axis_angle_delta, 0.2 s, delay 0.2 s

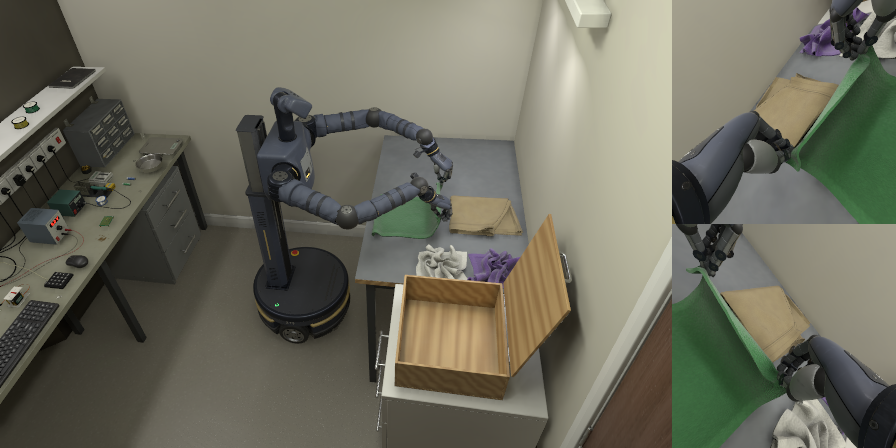R 714 -134 114, 0 0 -100, 91 41 0, 0, tips 16 50 120, 21 63 125, 4 59 124, -13 57 122, -27 60 110. L 715 96 123, 0 0 -100, -91 41 0, 0, tips 13 -47 123, 22 -54 127, 3 -46 123, -13 -47 122, -27 -49 109. Base. Camera 672 -1756 1517, -18 72 -67, 98 19 -7

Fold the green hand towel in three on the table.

right position: -0.7 0.0 -0.5; rotation: -0.08 1.00 -0.02 1.3; thumb: 0.3 2.2 -1.4; index: -0.1 -2.0 -0.8; middle: 0.0 -0.7 -0.3; ring: 0.0 0.1 0.0; little: 0.0 0.1 0.0
left position: -0.8 -0.1 -0.6; rotation: 0.13 0.99 0.02 1.4; thumb: 0.7 -3.2 -2.0; index: -0.3 2.8 -1.4; middle: 0.2 0.6 -0.4; ring: 0.0 0.0 0.0; little: 0.0 0.0 0.0
base: 0.0 0.0 0.0
